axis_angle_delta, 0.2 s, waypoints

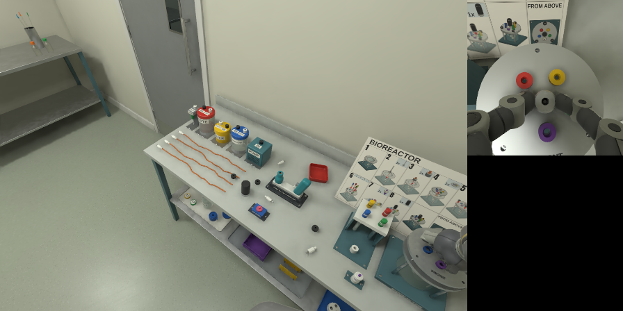R 451 -348 197, 42 -33 -84, -53 -85 7, 20, tips 0 -23 175, 30 123 159, 0 20 177, -30 123 159. Base. Camera 18 179 878, 67 20 -72, 28 -96 0

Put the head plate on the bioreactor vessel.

position: -0.1 0.0 -0.5; rotation: 0.11 -0.95 -0.29 0.1; gripper: 0.6; thumb: 0.0 2.7 -1.2; index: 0.0 0.3 -0.3; middle: 0.0 -4.1 -2.2; ring: 0.0 0.3 -0.3
base: 0.0 0.0 0.0
